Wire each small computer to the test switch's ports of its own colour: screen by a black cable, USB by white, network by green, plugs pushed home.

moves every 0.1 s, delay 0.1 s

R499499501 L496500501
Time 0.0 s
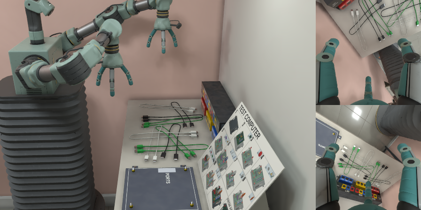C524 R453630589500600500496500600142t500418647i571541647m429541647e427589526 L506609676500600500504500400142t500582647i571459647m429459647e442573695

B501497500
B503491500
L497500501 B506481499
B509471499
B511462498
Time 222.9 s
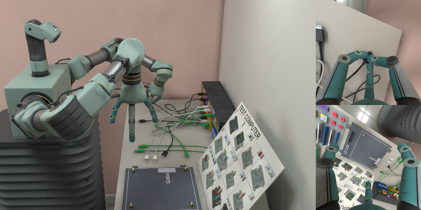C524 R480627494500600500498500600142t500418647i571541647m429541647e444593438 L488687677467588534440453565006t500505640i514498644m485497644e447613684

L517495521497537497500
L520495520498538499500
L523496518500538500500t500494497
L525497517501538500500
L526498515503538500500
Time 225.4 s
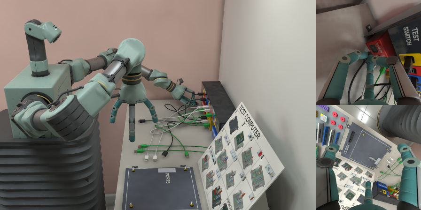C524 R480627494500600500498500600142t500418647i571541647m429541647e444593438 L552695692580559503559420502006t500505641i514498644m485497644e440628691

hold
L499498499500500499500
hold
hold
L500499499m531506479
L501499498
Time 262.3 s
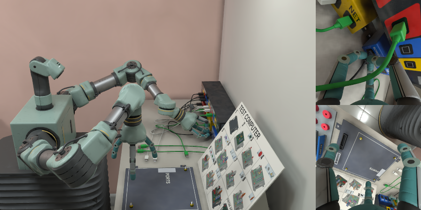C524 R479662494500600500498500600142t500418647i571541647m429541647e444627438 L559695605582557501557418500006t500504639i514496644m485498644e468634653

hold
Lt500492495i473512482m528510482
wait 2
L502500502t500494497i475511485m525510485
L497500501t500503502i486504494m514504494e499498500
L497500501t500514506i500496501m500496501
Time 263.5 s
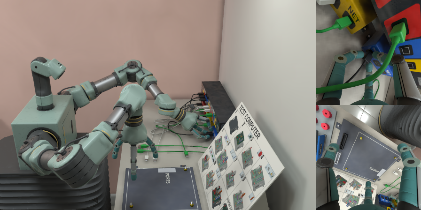C524 R480662494500600500498500600142t500418647i571541647m429541647e444627438 L559695605582557502557418500026t500520646i519490646m480491646e468633653

L467484496500500503500t500494498i493505497m507504497
L457488493500499506500t500497500i497502500m502502500e488477504
L454491491499490509500t500494498i493505497m507505497e494473488
L457493490498479510500t500488495i484509492m515509493e501471470
L461493489497469510500t500498500i498501500m502501500
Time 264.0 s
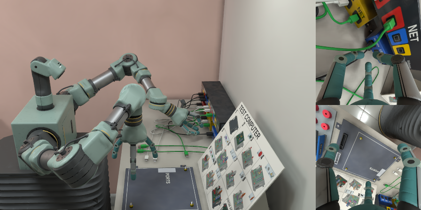C524 R479662494500600500498500600142t500418647i571541647m429541647e444627438 L545689603579561503561421502023t500520646i516490645m483490645e463624655

L464493488497465510500t500505503i507496504m494496504
L465493488496463510500
L465493489494463511500i506497502
L465493489493463511500
L466493490492463510500t500501500
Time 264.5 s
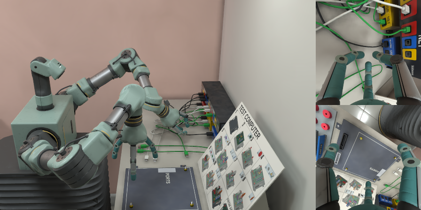C524 R479662494500600500498500600142t500418647i571541647m429541647e444627438 L529687599559573534562432538024t500520647i517490647m482490647e466614636

L468494490491463508500
L470495491491463507500
L472496492491464505500
L472497492492464504500
L472497492492463503500
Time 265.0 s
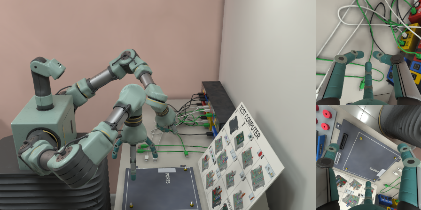C524 R479662494500600500498500600142t500418647i571541647m429541647e444627438 L514685595526584548538446575026t500521647i518490646m482489647e467613626

L473497492493462502500
L475498493494462501500
L477499493496463500500
L479500493497462500500
L481500493498462500500
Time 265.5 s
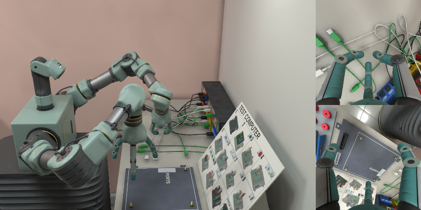C524 R479662494500600500498500600142t500418647i571541647m429541647e444627438 L502685591496589545491455589026t500521647i518490646m482489647e469616624

L483501494500462501500
L485501495502462502500
L488502495504463504500
L490503495505463505500
L492504495505463507500
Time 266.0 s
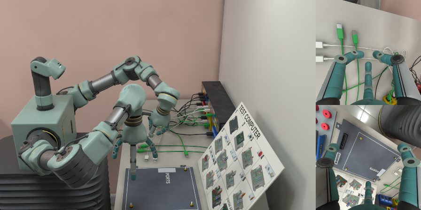C524 R479662494500600500498500600142t500418647i571541647m429541647e444627438 L495685588471588537445453569026t500521647i518490646m482489647e472621623

L495505496506464509500
L497506497506465511500
L500507497506466514500
L502506498504468515500
L503506498503471516500
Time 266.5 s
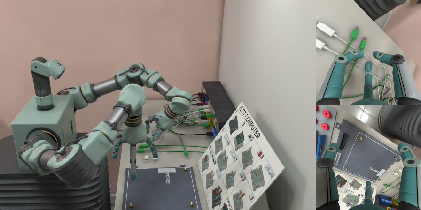C524 R479662494500600500498500600142t500418647i571541647m429541647e444627438 L492688585443579521426439528026t500521647i518490646m482489647e475629621

L502505499502476514500
L501504500502481512500
L500502501501487508500
L500501501501491506500
hold
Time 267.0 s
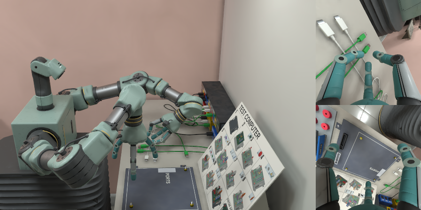C524 R479662494500600500498500600142t500418647i571541647m429541647e444627438 L493690584424565500435424500026t500521647i518490646m482489647e478638620

hold
L497500501
hold
hold
L490504501
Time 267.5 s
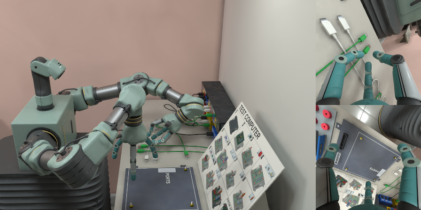C524 R479662494500600500498500600142t500418647i571541647m429541647e444627438 L494690584422563497437422497026t500521647i518490646m482489647e479639619

L483508500500501500500
L477513500
L476514500499501501500
L481513500499501502500
L487512500499500503500
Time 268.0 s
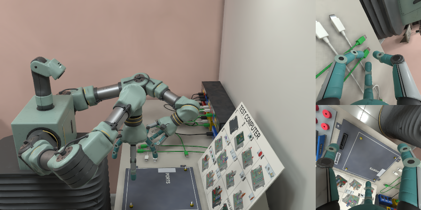C524 R479662494500600500498500600142t500418647i571541647m429541647e444627438 L488694584422563498437422498026t500521647i518490646m482489647e479642627

L494512500500500503500
L496512500500500503500t500496500i497502500m503502500
L498508501t500494497i493504497m508505496
L498505501t500485493i483509491m518510490
L498504502t500480489i474512484m525513483
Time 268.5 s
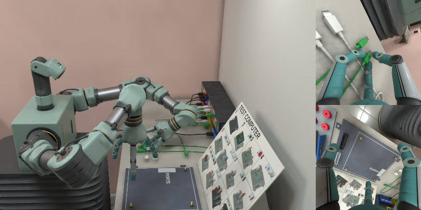C524 R479662494500600500498500600142t500418647i571541647m429541647e444627438 L485698583420559498441420499022t500519647i517492646m483492647e479646628

Lt500486493i478508488m520510488
Lt500494497i483504491m516506491
Lt500490495i477507487m521509487
Lt500487493i474508484m524510484
L497499501t500486492i474508483m524511483
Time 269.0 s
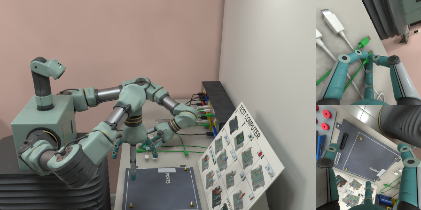C524 R479662494500600500498500600142t500418647i571541647m429541647e444627438 L485699583419559498441419499006t500508642i514499643m489497643e479647628

L497496501i473509483m525511483
L497492501t500486492
L498487501
L498482501500500499500i473509482m525512482
L498479501500500497500
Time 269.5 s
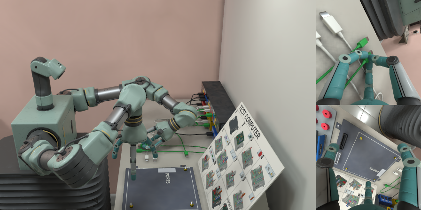C524 R479662494500600500498500600142t500418647i571541647m429541647e444627438 L485698583419559498441419499005t500507642i513499644m489496644e479646628

L498481501500500496500
L498488501
hold
hold
hold
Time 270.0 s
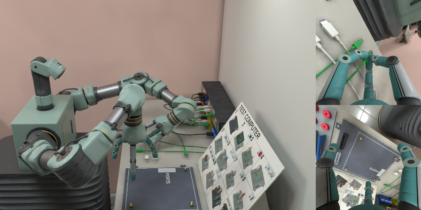C524 R479662494500600500498500600142t500418647i571541647m429541647e444627438 L485692583422562498438422498005t500507642i513499644m489496644e478641630

hold
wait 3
L498499504499505497500
L498498507499511494500
L497496511498519489500
L497494514498525485500
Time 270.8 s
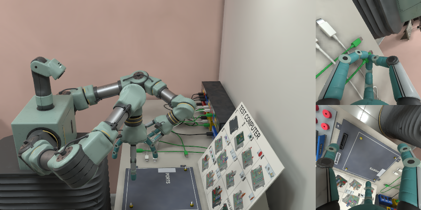C524 R480662494500600500498500600142t500418647i571541647m429541647e444627438 L485692585424565503435424504005t500507642i513499644m489496644e478640629

L499493516497530483500
L502493517496532484500
L505494517495534486500
L507494517494535488500
L510494515493536490500
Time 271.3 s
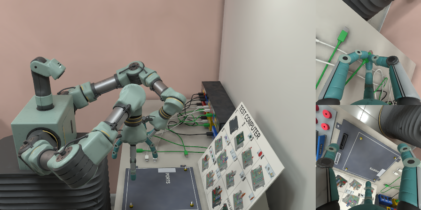C524 R479662494500600500498500600142t500418647i571541647m429541647e444627438 L486690592449581528429441540005t500507642i513499644m489496644e474628630

L512494513493536492500
L514495511494536494500
L517496509495537495500
L520496506497537497500
L523496503498537498500
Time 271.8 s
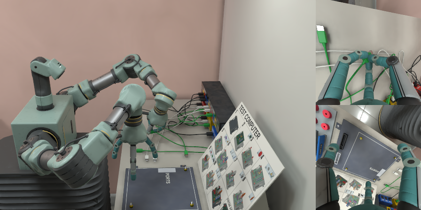C524 R479662494500600500498500600142t500418647i571541647m429541647e444627438 L494688597477588541457453577005t500507642i513499644m489496644e470620631

L525497500500537499500
L527498498501538500500
L528498496503538500500
L528498494505538499500
L529498493506537498500
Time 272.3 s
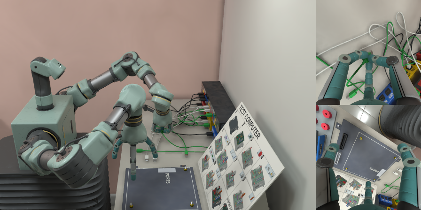C524 R479662494500600500498500600142t500418647i571541647m429541647e444627438 L506688597503588547505453588005t500507642i513499644m489496644e469616627

L529499491506537497500
L530500490507536496500
L530501489508536495500
L532502488508536494500
L534502487508536493500
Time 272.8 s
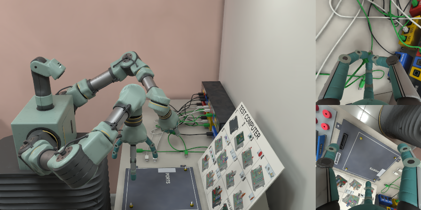C524 R479662494500600500498500600142t500418647i571541647m429541647e444627438 L521688592534582546547442567005t500507642i513499644m489496644e468615623

L535502487507536492500
L536502488506536491500
L535503490505536489500
L534504492504535488500
L530504494503533489500
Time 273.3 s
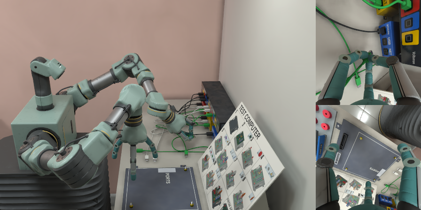C524 R479662494500600500498500600142t500418647i571541647m429541647e444627438 L538689586565571527565430529005t500507642i513499644m490496644e470618627

L527504496502529490500
L522505497502522492500
L520506498501515493500
L519508499500508494500
L520510501500503495500e508518498
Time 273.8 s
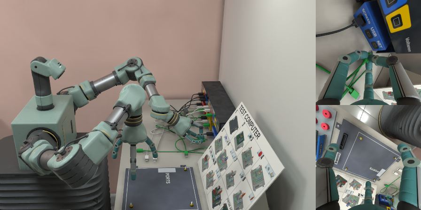C524 R479662494500600500498500600142t500418647i571541647m429541647e444627438 L549692583579561503561421503005t500507642i513499644m490496644e471626637

L516510501500500496500e508515494
L512508501500500497500e506511494
hold
hold
L499499501
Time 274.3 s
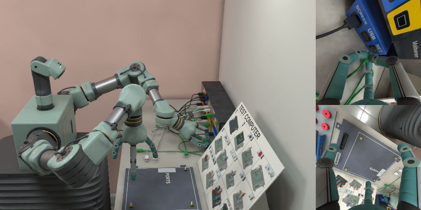C524 R479662494500600500498500600142t500418647i571541647m429541647e444627438 L555695583582558502558418502005t500507642i513499644m490496644e473631637

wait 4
L500498501
hold
hold
hold
L500499501500497497500
L501499501500496495500
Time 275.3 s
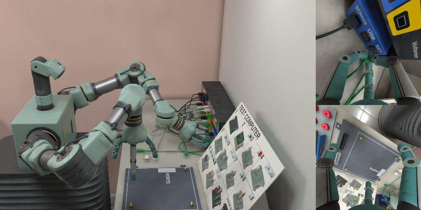C524 R479662494500600500498500600142t500418647i571541647m429541647e444627438 L556695583582558502558418502005t500507642i513499644m490496644e474631637

L502499501500496496500
L503499501
L503498501500499499500
L503498501
L503498501
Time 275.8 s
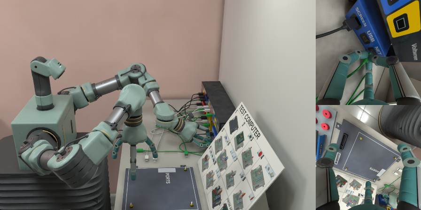C524 R479662494500600500498500600142t500418647i571541647m429541647e444627438 L557695583584554505554416504005t500507642i513499644m490496644e474632634

L504498501
hold
hold
R500499501
hold
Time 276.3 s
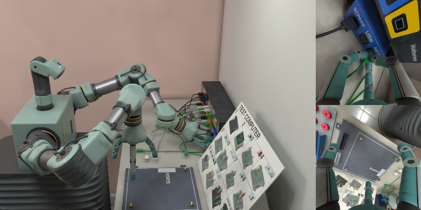C524 R479662494500600500498500600142t500418647i571541647m429541647e444627438 L558695583584554505554416504004t500506642i513499644m490495644e475633634

hold
L503499502
L505499502
L507499502
L509499502
L510499503i472509481m524515481
